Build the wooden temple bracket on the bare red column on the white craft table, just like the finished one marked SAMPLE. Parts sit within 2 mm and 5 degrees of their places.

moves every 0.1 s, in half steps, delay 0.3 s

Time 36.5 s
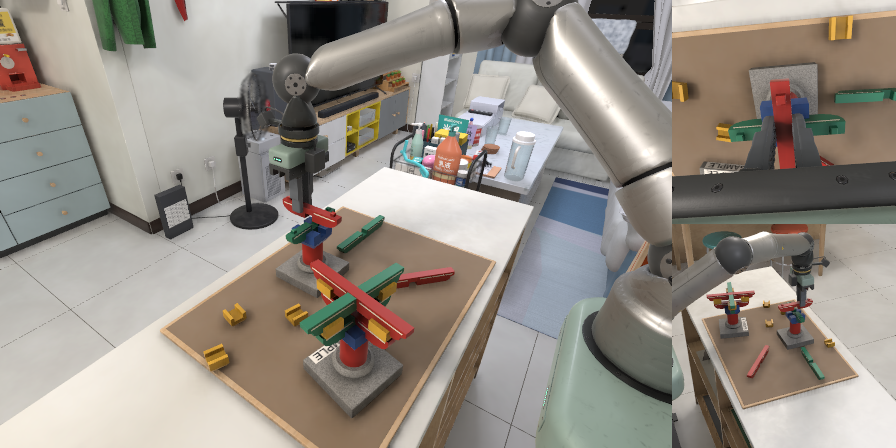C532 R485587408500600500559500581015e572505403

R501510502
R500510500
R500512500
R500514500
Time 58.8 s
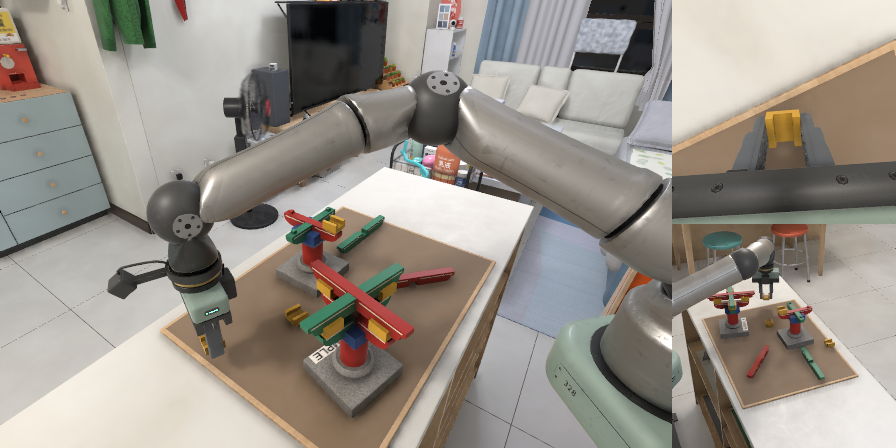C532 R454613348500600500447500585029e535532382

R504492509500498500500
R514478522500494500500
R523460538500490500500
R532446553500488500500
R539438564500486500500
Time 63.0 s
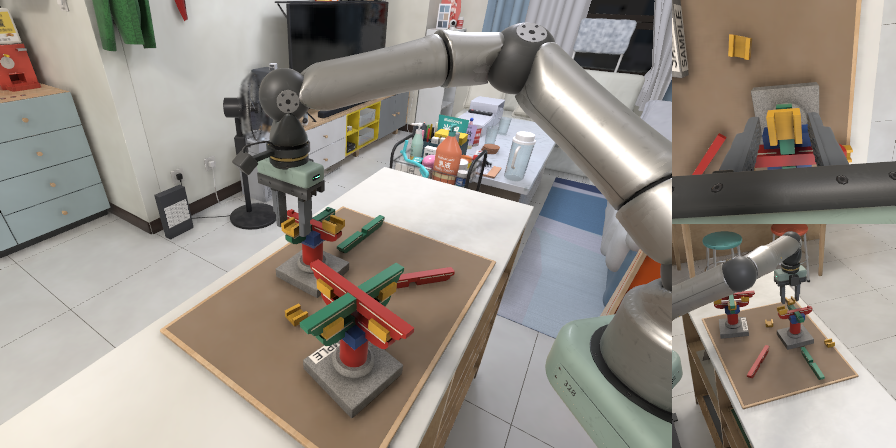C532 R482589394501600499420501559044e571519405

R503420462514514487500
R502434460515514485500
R504450459515514485500
R504470459515514485500
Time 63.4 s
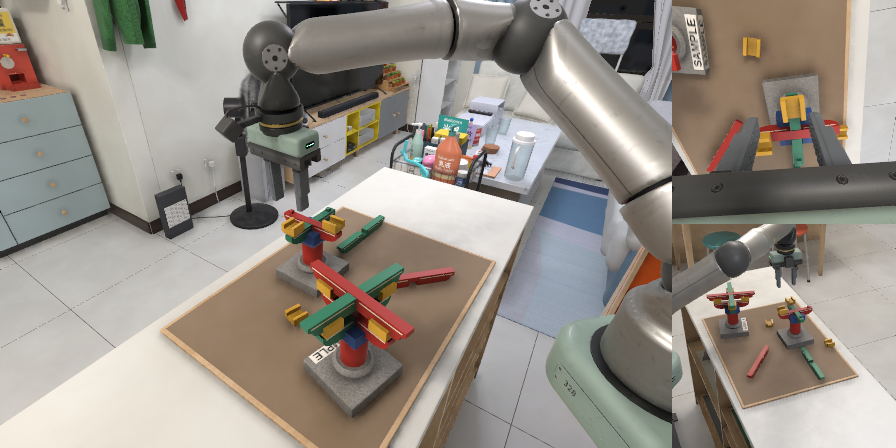C532 R482572389506600506423500564047e568509397

R504494459515514485500
R502532464512512488500
R502562471509510490500
R502582479507506490500
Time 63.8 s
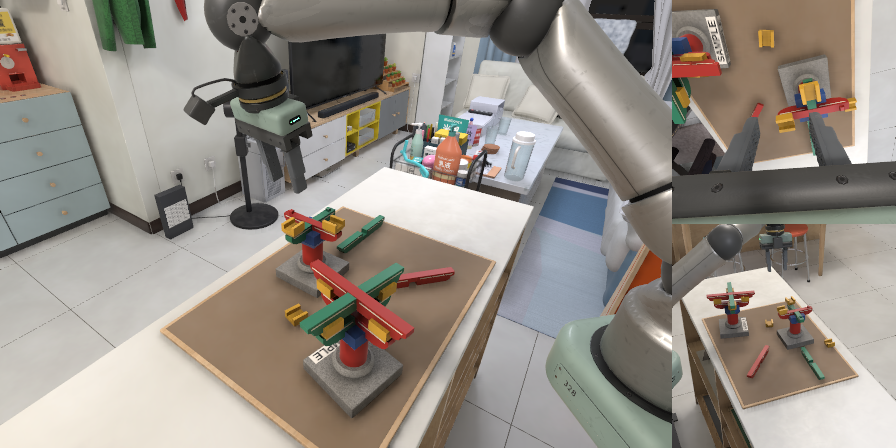C532 R483560379518597516431501572047e561503387

R502594484504504494500
R502596490
R500596496502502499500
R501596497
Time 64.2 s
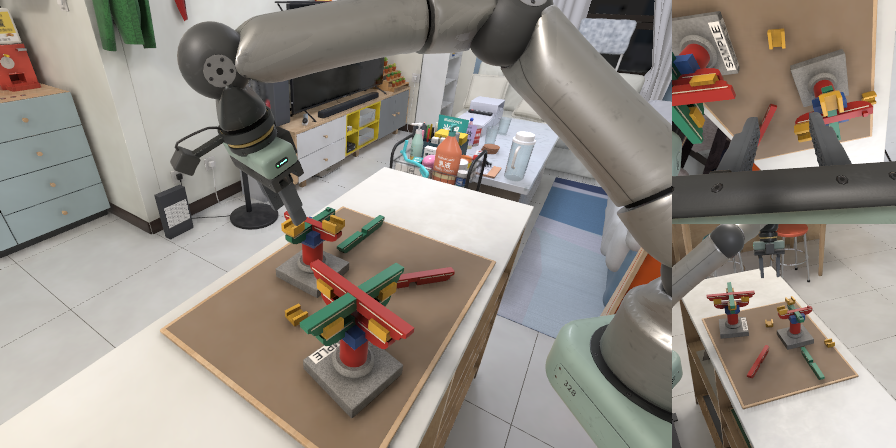C532 R483572373528593522437500577047e553507384

R501596497
R502588499
R500578500
R500558500
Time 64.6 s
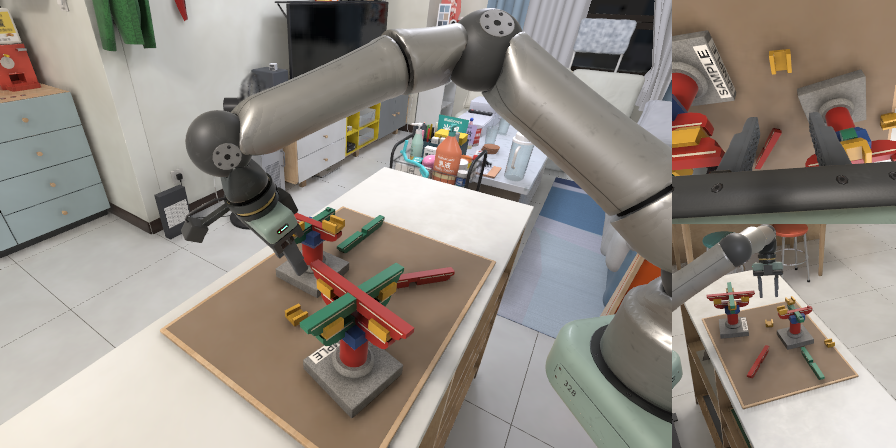C532 R484594371530593523438500579047e548515387

R500538500
R500520500500500500500
hold
hold
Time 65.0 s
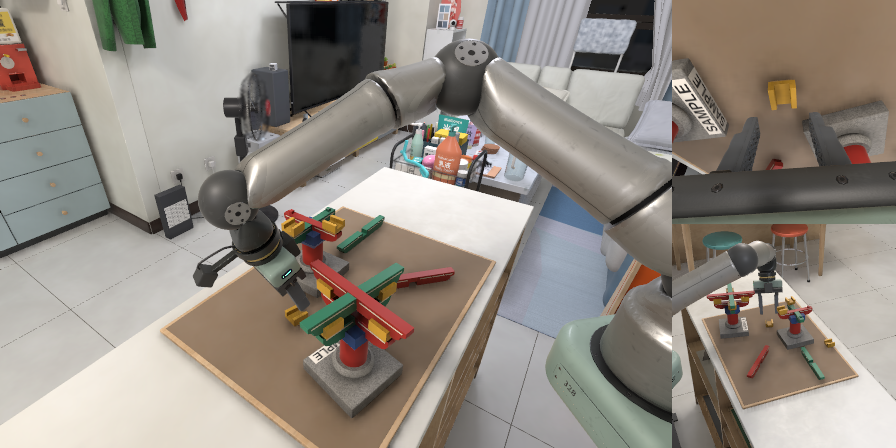C532 R484611371530593523438500579047e545524389

hold
R500510500
R500520500
R500528500
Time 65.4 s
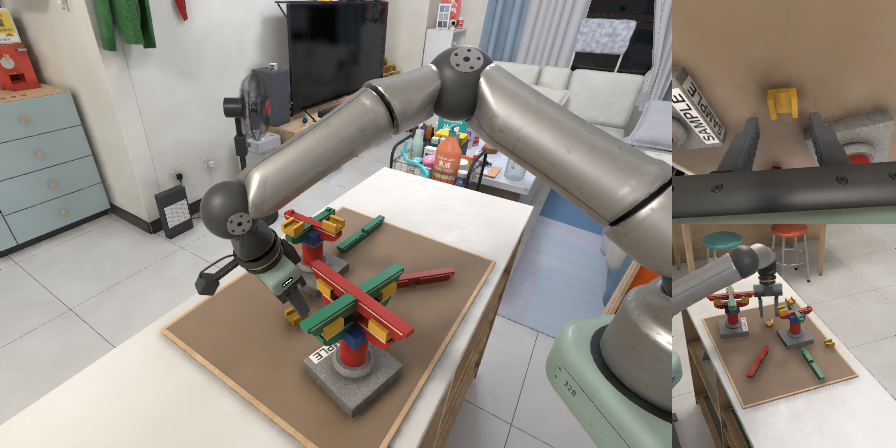C532 R484614371530593523438500579047e544525389

R500532500
R500526500
R500518500
R500510500
